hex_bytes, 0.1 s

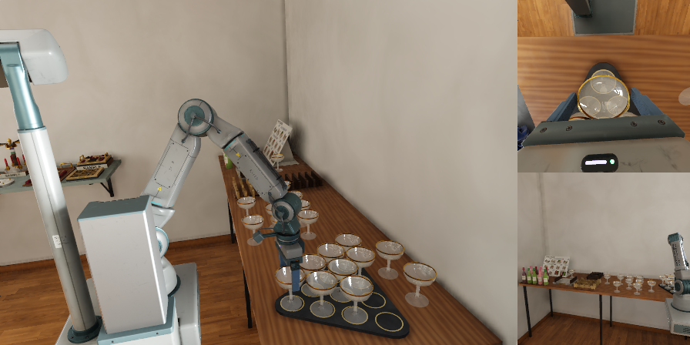R 52 617 868, -1 100 0, -24 -1 97, 100. Base. Camera 729, -2 31 95, 100 6 0

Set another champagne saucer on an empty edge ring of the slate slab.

80180D78F800800800171800800800
